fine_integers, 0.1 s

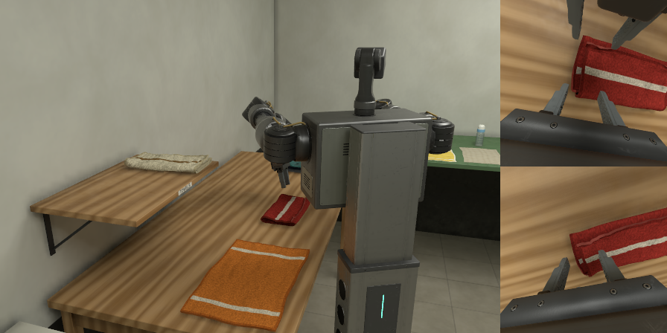R 558 34 82, 3 26 -97, -87 48 10, 55. L 607 120 82, -21 -16 -96, -87 48 11, 55. Base. Camera -1204 534 765, 94 -13 -31, -14 -99 -2
55838,3365,8151,-14869,25697,3147,5472,60674,11996,8224,14753,-24691,462,5496,0,0,0

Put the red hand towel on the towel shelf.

56028,3957,5346,-14861,25677,3134,5472,60618,12042,5405,14779,-24700,482,5496,0,0,-3
